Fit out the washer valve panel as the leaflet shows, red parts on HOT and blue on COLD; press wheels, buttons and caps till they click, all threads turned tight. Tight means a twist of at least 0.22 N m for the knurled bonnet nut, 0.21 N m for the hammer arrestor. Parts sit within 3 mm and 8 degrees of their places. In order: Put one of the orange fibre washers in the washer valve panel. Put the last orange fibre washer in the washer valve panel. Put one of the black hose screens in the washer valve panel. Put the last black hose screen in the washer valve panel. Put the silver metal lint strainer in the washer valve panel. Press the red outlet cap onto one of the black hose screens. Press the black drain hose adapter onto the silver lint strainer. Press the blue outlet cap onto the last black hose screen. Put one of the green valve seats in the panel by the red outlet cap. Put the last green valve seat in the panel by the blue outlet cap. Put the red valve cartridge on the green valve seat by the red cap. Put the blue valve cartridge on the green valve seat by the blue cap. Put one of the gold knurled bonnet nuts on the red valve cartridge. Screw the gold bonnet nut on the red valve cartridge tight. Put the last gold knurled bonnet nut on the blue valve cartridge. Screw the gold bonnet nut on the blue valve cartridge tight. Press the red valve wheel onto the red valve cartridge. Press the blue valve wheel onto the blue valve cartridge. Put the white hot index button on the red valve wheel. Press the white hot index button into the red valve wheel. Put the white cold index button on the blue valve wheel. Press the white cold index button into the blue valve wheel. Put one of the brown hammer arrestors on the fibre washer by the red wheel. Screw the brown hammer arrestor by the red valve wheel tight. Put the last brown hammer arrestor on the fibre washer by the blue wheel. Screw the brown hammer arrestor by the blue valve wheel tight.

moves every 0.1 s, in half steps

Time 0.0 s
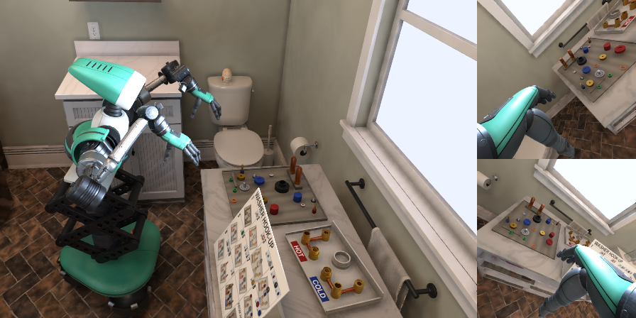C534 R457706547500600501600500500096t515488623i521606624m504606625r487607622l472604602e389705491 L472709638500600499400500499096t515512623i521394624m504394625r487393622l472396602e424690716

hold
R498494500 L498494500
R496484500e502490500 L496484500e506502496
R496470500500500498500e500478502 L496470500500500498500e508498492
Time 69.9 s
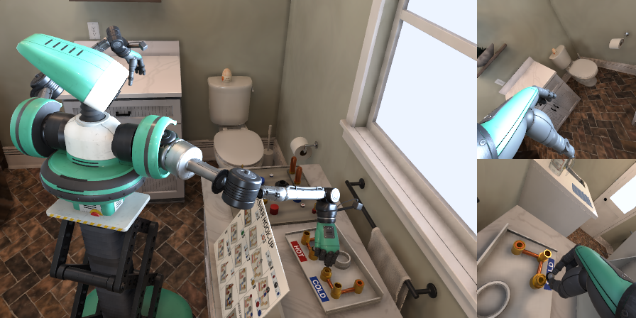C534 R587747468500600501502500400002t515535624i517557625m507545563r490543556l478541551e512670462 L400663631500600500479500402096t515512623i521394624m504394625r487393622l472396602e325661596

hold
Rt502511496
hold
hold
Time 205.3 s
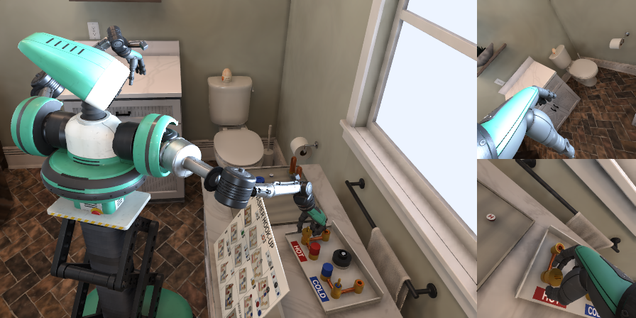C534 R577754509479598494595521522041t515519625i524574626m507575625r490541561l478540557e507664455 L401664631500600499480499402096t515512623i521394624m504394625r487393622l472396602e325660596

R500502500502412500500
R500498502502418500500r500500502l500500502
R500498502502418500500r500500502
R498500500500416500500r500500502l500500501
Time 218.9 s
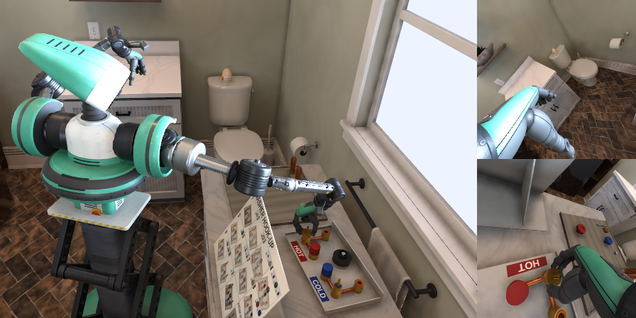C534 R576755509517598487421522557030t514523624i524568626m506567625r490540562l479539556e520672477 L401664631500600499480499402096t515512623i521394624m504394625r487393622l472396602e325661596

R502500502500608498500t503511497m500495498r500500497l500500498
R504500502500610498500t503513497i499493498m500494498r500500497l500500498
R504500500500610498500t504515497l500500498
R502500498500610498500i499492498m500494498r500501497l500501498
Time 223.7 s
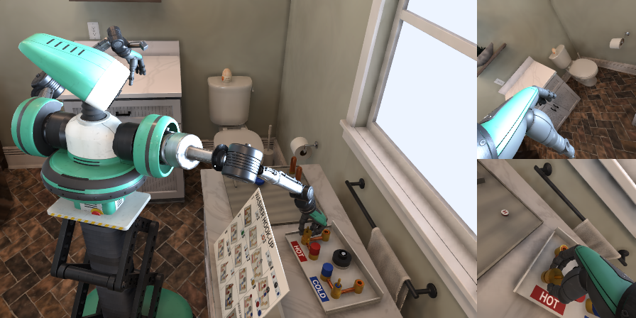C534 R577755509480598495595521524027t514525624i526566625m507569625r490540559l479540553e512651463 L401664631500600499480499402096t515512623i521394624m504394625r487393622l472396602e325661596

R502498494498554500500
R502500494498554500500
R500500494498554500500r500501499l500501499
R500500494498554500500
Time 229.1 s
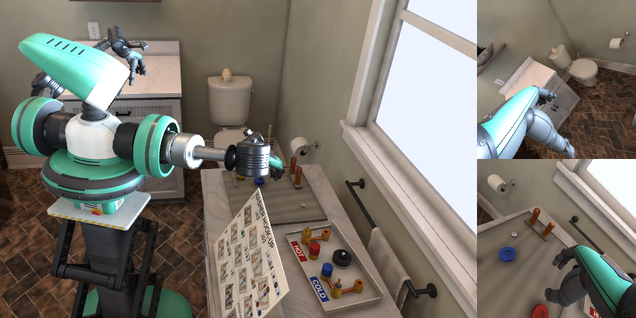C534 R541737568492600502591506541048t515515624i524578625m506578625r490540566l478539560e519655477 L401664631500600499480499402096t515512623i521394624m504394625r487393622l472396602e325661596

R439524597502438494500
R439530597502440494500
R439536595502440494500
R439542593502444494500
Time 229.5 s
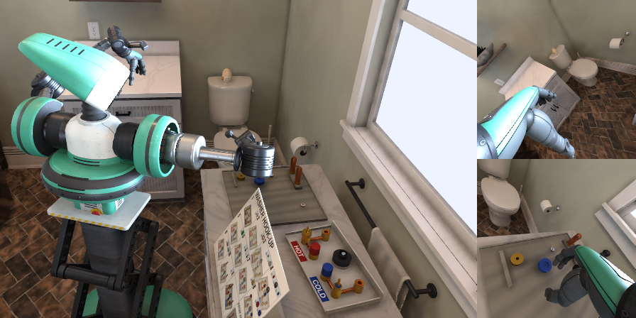C534 R527743589497600499563503578048t515515624i524578625m506578625r490540566l478539560e524665490 L401664631500600499480499402096t515512623i521394624m504394625r487393622l472396602e325661596

R444548583502450494500
R455552568502458494500
R466550548500470496500
R481544529500486498500
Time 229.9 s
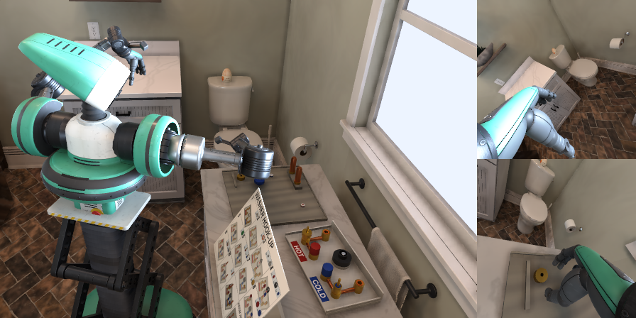C534 R517754604501600499535501594048t515515624i524578625m506578625r490540566l478539560e524676503 L401664631500600499480499402096t515512623i521394624m504394625r487393622l472396602e325661596

R491532514
R496514504502500500500
R500504500
hold
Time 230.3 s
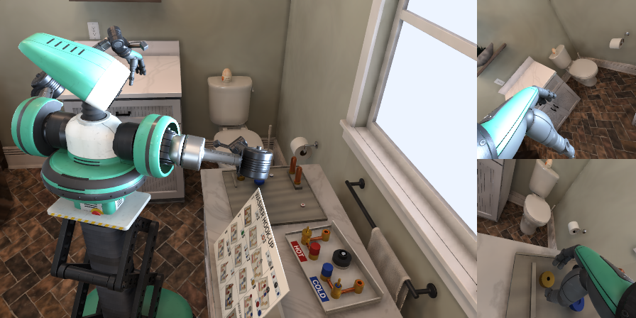C534 R516758606501600500534500594048t515515624i524578625m506578625r490540566l478539560e523679505 L401664631500600499480499402096t515512623i521394624m504394625r487393622l472396602e325661596

hold
R500514498
R502530498t500503500i500497500m500497500
R502534498t500504500i500498500m500498500l500500499
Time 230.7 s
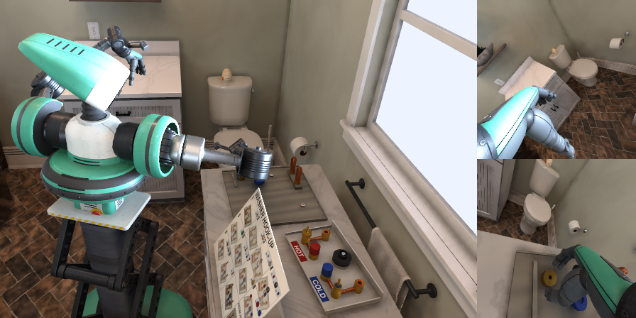C534 R516762606501600500534500594047t515516624i524578626m506578625r490540566l478539560e523680506 L401664631500600499480499402096t515512623i521394624m504394625r487393622l472396602e325661596

R502526500t501509499i500495499m500495499r500500498l500501498
R500514500t500501500i500499500m500499500r500500501l501500500
Rt500507499i500496499m500496499r500500499l501500499
Rt499497500i500501500m500501500r500500501l500500501
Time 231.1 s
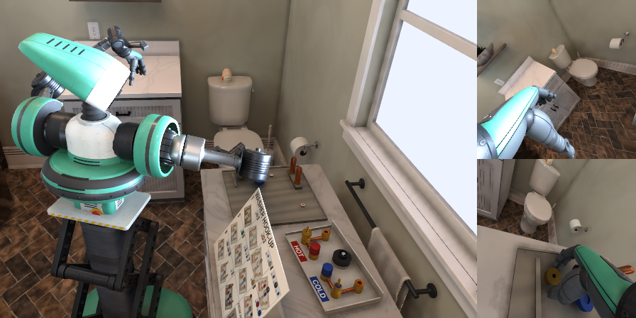C534 R516766606501600500534500594036t515522624i524573625m506574625r490540565l479539559e523682507 L401664631500600499480499402096t515512623i521394624m504394625r487393622l472396602e325661596

Rt500501500i500498500m500498500
Rt500502501i500497501m500496501l500500501
hold
Rt500504500i500496500m500495500
Rt500505500i500494500m500494500
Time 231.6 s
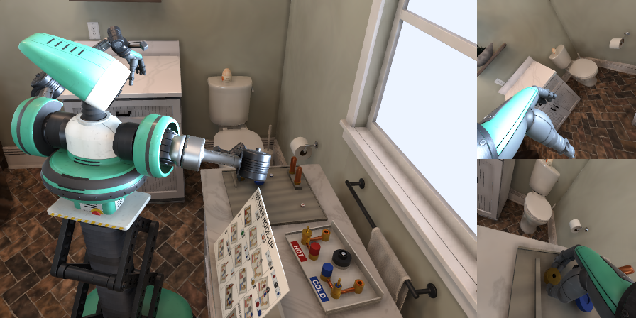C534 R516765606501600500534500594032t515524625i524570626m506570626r490540566l479539560e523681507 L401664631500600499480499402096t515512623i521394624m504394625r487393622l472396602e325661596

Rt500500499i500494500m500499500
Rt500506499i500497499m500498499l500500499
Rt501512497i499496498m500496498r500500497l500500497
Rt502516496i499496498m500494497l501500497
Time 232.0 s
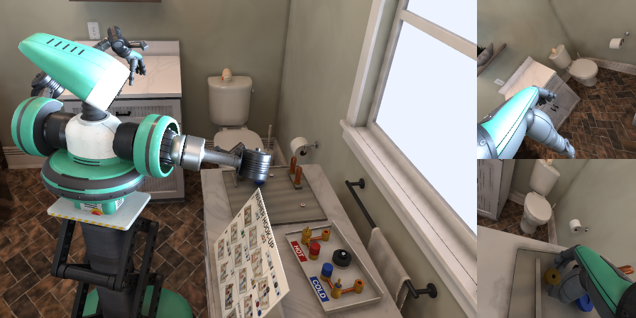C534 R516765606501600500534500594029t515524624i524568625m506568625r490540565l478539559e523681507 L401664631500600499480499402096t515512623i521394624m504394625r487393622l472396602e325661596

Rt501512497i499496499m500496498r500500497
Ri499494499m500495499r500500497l501501497
Rt501511498m500495499
Rr500500497
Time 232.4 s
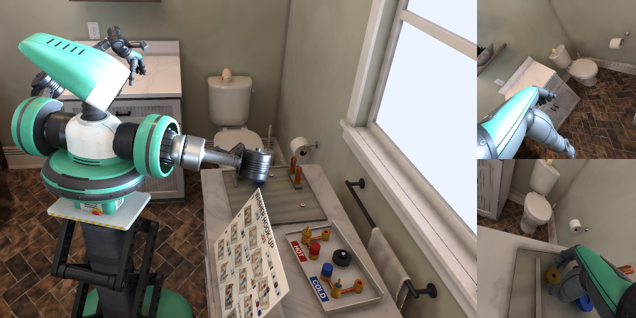C534 R516765606501600500534500594028t515526624i524569625m507568625r490540561l479540555e523681507 L401664631500600499480499402096t515512623i521394624m504394625r487393622l472396602e325661596

Rm499494498r500500497l500500498
Rt501513497i499493498l500500498
R500498496r500501497l500500498
R509484484m500494498l500501498
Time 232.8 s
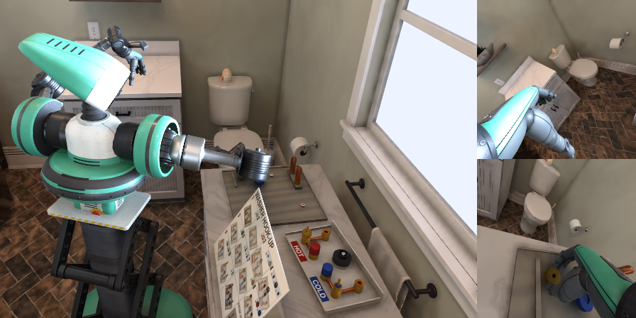C534 R516765606501600500534500594028t515526624i524569625m506568625r490540558l479540553e523681507 L401664631500600499480499402096t515512623i521394624m504394625r487393622l472396602e325661596

R518466469
R531450445
R542444426500504502500t502514497r499501499l500501499
R548444414500514502500t502516496i499492499m500493498
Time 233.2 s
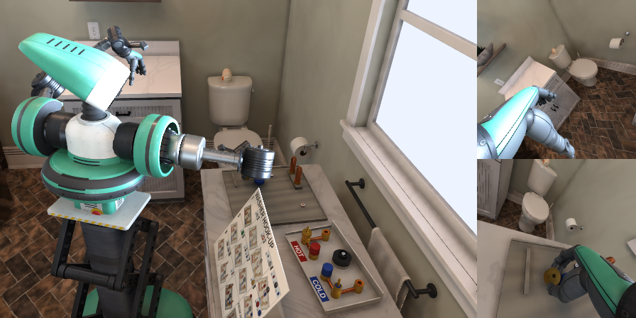C534 R523756595501600500535500594028t515526624i524569625m506567625r490541557l478541551e524671495 L401664631500600499480499402096t515512623i521394624m504394625r487393622l472396602e325661596

R548448408500524500500i499492498m500493497r500501499
R549454406498532500500i499491498r500501499e482438423
R549458404498536502500
R551462402500538502500
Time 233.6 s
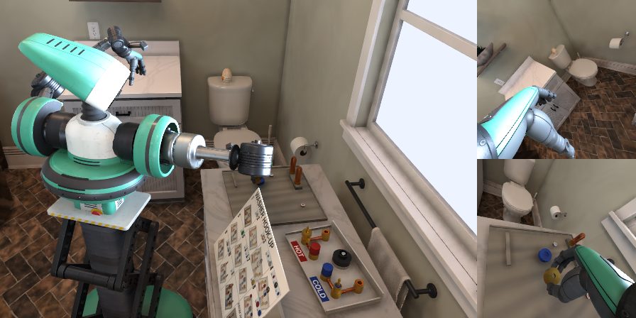C534 R533745575501600500555500584027t515526624i524569625m506567625r490542556l478542551e520657479 L401664631500600499480499402096t515512623i521394624m504394625r487393622l472396602e325661596

R551468398498538500500
R551472398498538500500
R551476400500540500500
R549478398500542500500
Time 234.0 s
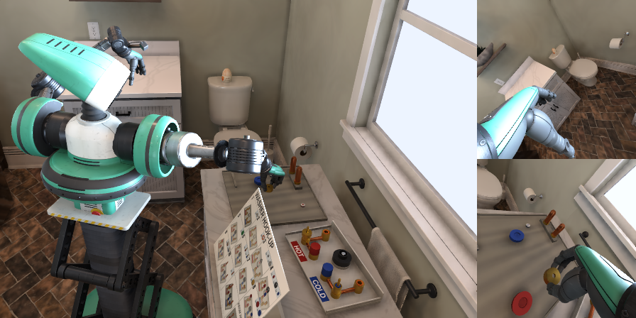C534 R544739552501600500577499564027t515526624i524569625m506567625r490543556l478542551e512646465 L401664631500600499480499402096t515512623i521394624m504394625r487393622l472396602e325661596

R549480398498542500500
R549484398498542500500
R551486398500544500500e462482464
R551486396500544500500e463486468
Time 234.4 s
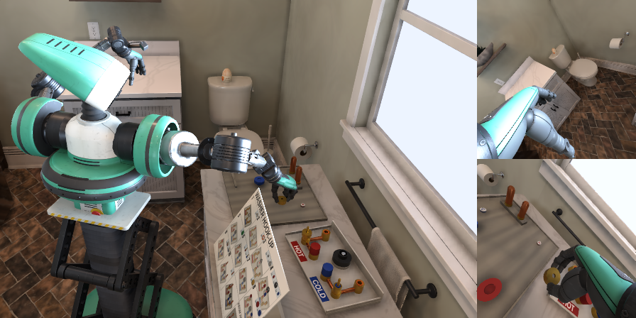C534 R555735530501600500593499536027t515526624i524569625m506567625r490543556l478542551e503639456 L401664631500600499480499402096t515512623i521394624m504394625r487393622l472396602e325661596

R551488396498544500500e469486476
R549490396498542500500
R549492396500542500500
R551492396500542500500
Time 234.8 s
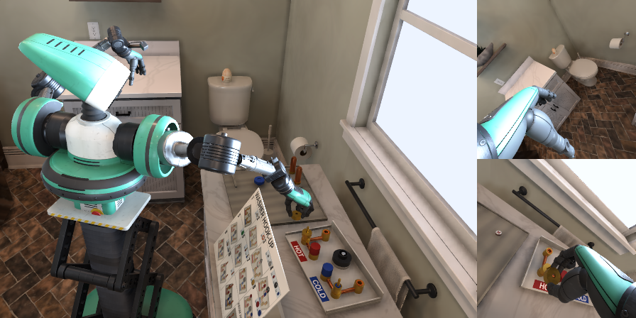C534 R566733507500600500600500504027t515526624i524569625m506567625r490543556l478542551e496636452 L401664631500600499480499402096t515512623i521394624m504394625r487393622l472396602e325661596

R551494396498542500500
R549496396498540500500
R551498396500538500500
R551502396500538500500
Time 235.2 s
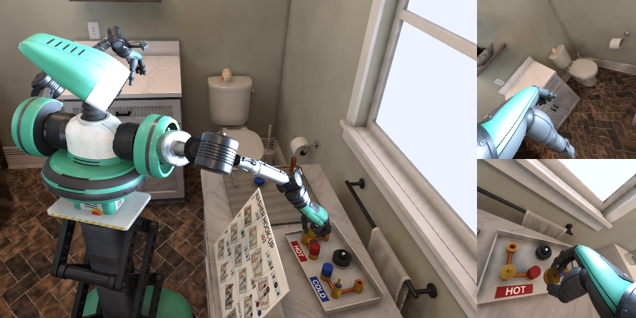C534 R577733484500600500596500474027t515526624i524569625m506567625r490543556l478542551e495636451 L401664631500600499480499402096t515512623i521394624m504394625r487393622l472396602e325661596

R551504398498536500500m500494499r500501500e512516501
R549508400498532500500
R549512402498530500500
R542520418498520500500
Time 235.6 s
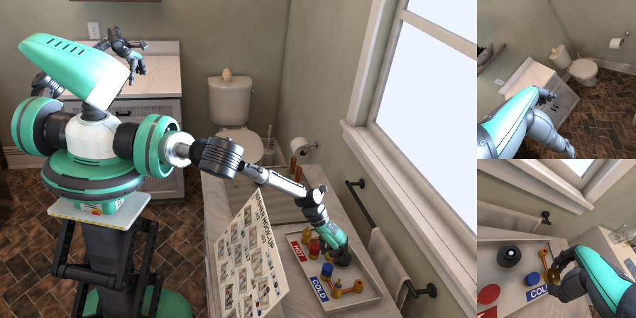C534 R588735461499600500587501450027t515526624i524569625m506567625r490543556l478542551e499640452 L401664631500600499480499402096t515512623i521394624m504394625r487393622l472396602e325661596

R533526436500508498500
R522528459500502498500
R513526479
R504516492498500500500
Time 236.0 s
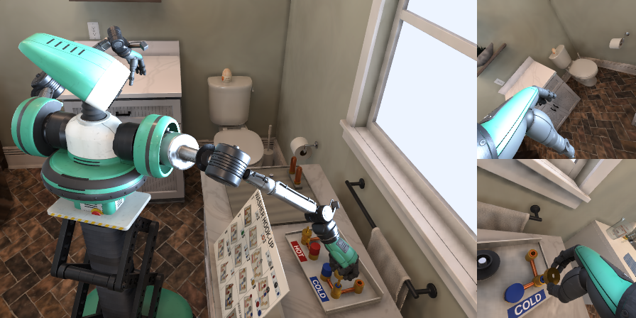C534 R594741451500600500585500447027t515526624i524569625m506567626r490543556l478542551e502646453 L401664631500600499480499402096t515512623i521394624m504394625r487393622l472396602e325661596

hold
hold
hold
hold
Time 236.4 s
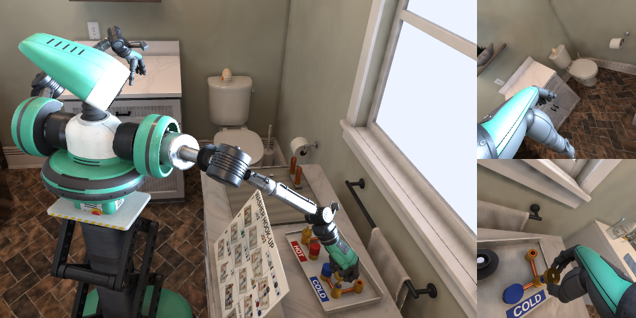C534 R594741451500600500585500447027t515526624i524569625m506567626r490543556l478542551e503646453 L401664631500600499480499402096t515512623i521394624m504394625r487393622l472396602e325661596

R500500500496500498500
R502502500492500496500
R502506502492500498500
R500510502
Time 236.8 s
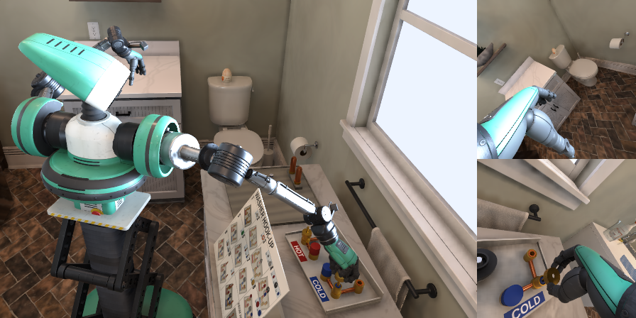C534 R594742451501600495585496447027t515526624i524569625m506567626r490543556l478542551e504646454 L401664631500600499480499402096t515512623i521394624m504394625r487393622l472396602e325661596

R498510500
R498510498
R500510498
R500510500
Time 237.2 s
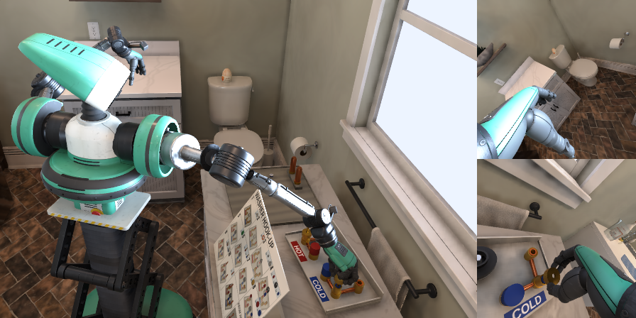C534 R594745451501600495585496447027t515526624i524569625m506567626r490543556l478542551e504647455 L401664631500600499480499402096t515512623i521394624m504394625r487393622l472396602e325661596

R500510502
R500510500
R500510500
R498510500
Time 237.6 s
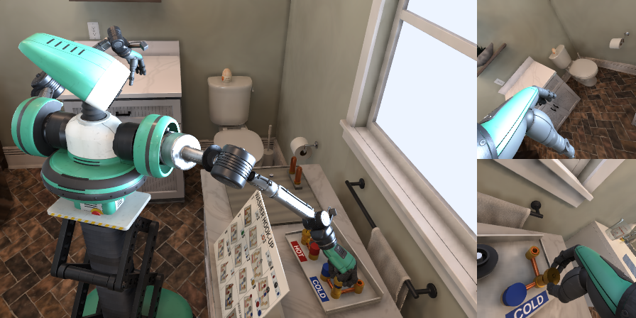C534 R594747451501600495585496447027t515526624i524569625m506567626r490543556l478542551e505648456 L401664631500600499480499402096t515512623i521394624m504394625r487393622l472396602e325661596

R498510500
R500510498
R500510498
R500510500
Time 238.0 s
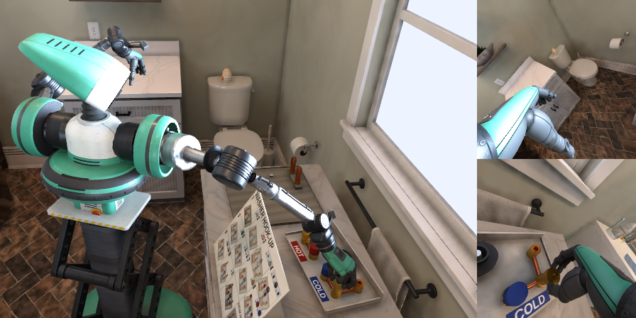C534 R594750451501600495585496447027t515526624i524569625m506567626r490543556l478542551e506649456 L401664631500600499480499402096t515512623i521394624m504394625r487393622l472396602e325661596

R500510500
R500510500
R500510500
hold
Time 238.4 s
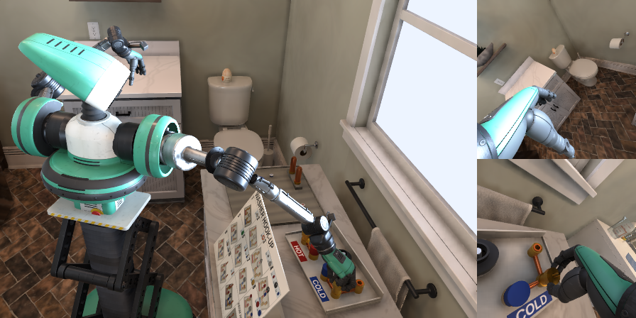C534 R594752451501600495585496447027t515526624i524569625m506567626r490543556l478542551e507651457 L401664631500600499480499402096t515512623i521394624m504394625r487393622l472396602e325661596

hold
hold
R500500500504524500500
R500500500508550500500
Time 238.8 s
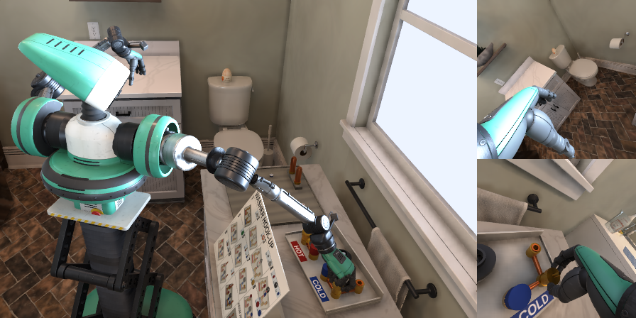C534 R594752451501600497577498436027t514526624i524569625m506567626r490543556l478542551e508651457 L401664631500600499480499402096t515512623i521394624m504394625r487393622l472396602e325661596

R502500500506578498500t502514496
R502500500502600498500
R502500500500608500500
R500502500498606500500i498493498m500495498
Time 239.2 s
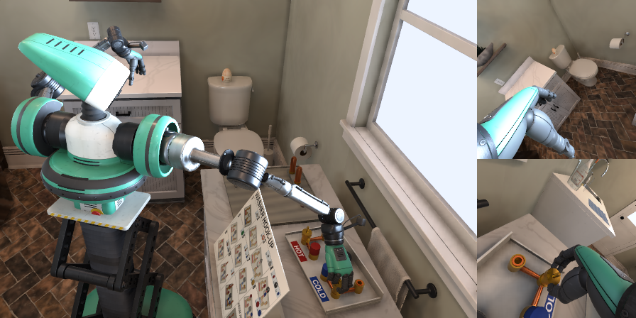C534 R594753451501600500515500401027t514525624i524568625m506567625r490543556l478542551e515659467 L401664631500600499480499402096t515512623i521394624m504394625r487393622l472396602e325661596

R498502500498588500500m500496498
R498500500500560500500t503511498i499495499m500497499
R500500500504512500500t500504500i500498500m500499500
R500502496508466500500t499499500i501500500m500500501e480478449
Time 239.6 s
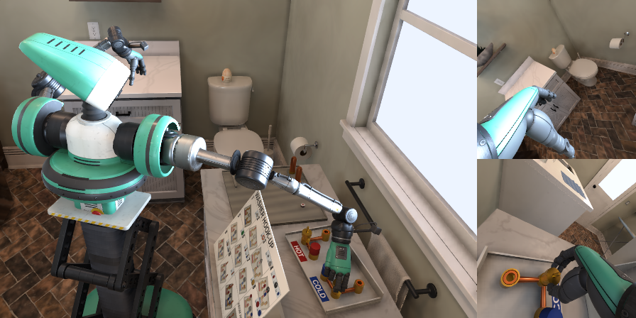C534 R594753451500600501487501401028t514525624i523569626m506567625r490543556l478542551e521667478 L401664632500600499480499402096t515512623i521394624m504394625r487393622l472396602e325661596

R502504494514428501500t499498500i500501500m500501500
R504504496520404503500t499498500i500502500m500502500
R506502498524396507500t499498500i500502500m500503500
R506502500521396511500t500497500i500504500m500506500r500499501l500499501
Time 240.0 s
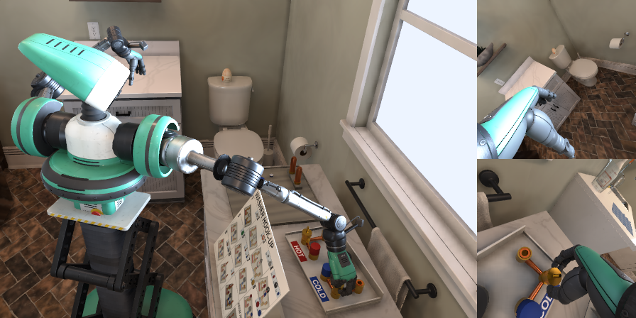C534 R594753451490599513552516416034t514521625i524571626m506570625r490543556l478542551e512660462 L401664631500600499480499402096t515512623i521394624m504394625r487393622l472396602e325661596

R504502502512396509500r500499502
R504500502504398502500r500498506l501498505
R502498500502402500500t501500500r500499504l501499504
R500498500500408500500t501500500r500499507l501499506
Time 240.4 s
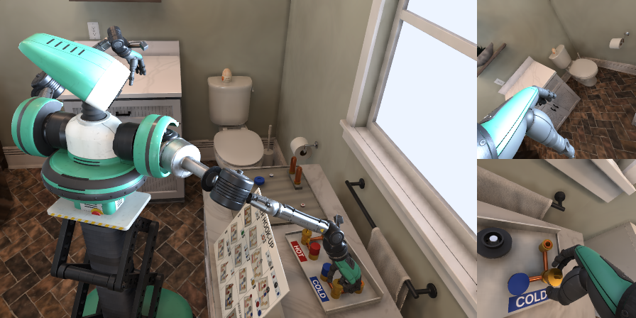C534 R594754451479598504594521475040t514519625i524574626m506574625r490541561l479540555e505664452 L401664631500600499480499402096t515512623i521394624m504394625r487393622l472396602e325661596

R500500502500410498500r500499505
R500500502500408500500l500499504
R500500502500410500500t500504500i500496500m500497500r500500502
R500500502500424500500t500506500i500494500m500495500r500500501
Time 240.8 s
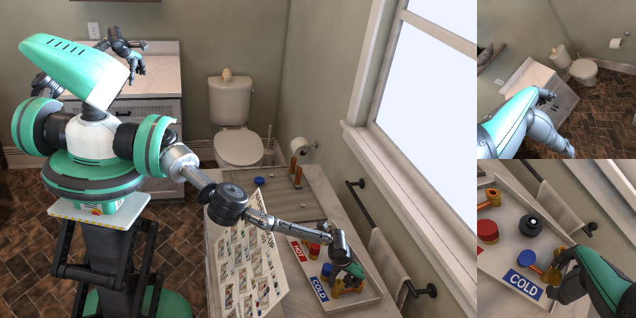C534 R594754451481598491590521538037t515521625i524572626m506573625r490540566l478539559e503676451 L401664631500600499480499402096t515512623i521394624m504394625r487393622l472396602e325661596

R500500502500448500500m500495500
R500498500500492500500t500499500i500494500m500495500
R500498498500536500500t500499500i500499500m500495500
R500500496498568500500m500495500
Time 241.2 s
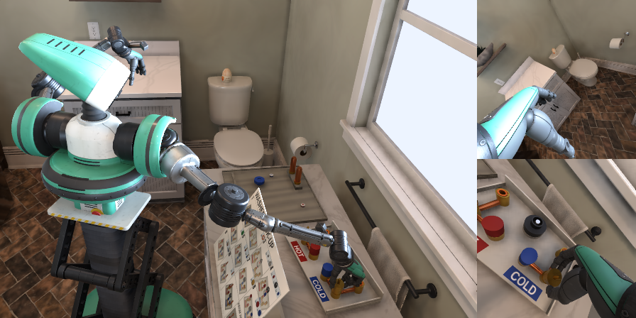C534 R595754451480598492592521533033t515520625i524569626m506568626r490540566l478539560e503678452 L401664631500600499480499402096t515512623i521394624m504394625r487393622l472396602e325661596

R498500496498584500500t501507499i499497499m500499499
R498500496500590498500t501512498i499494499m500496498r500500498l501501498
R498500496500592498500t501516496i499491498m500493497r500500497
R496500496500596500500t501512497i499492498l501501497
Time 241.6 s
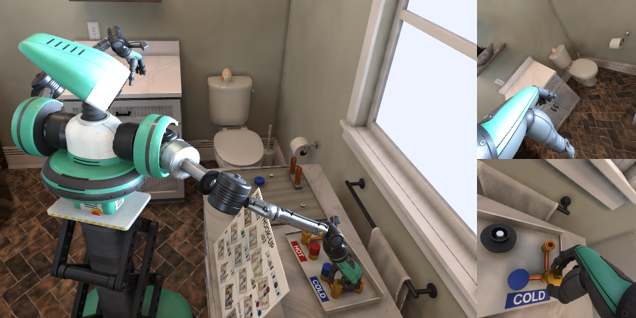C534 R595754451481598506593520469029t515524624i524568626m506569625r490540564l479540558e504666451 L401664631500600499480499402096t515512623i521394624m504394625r487393622l472396602e325661596

R496500496500600500500t501509498i499493498m500494498r500500497
R496500496500604500500t501509498r500500497l500500498
R494500498500606500500t501511498i499492498m500493498l500500498
R494500498500606500500t501513497r500500497l500500498
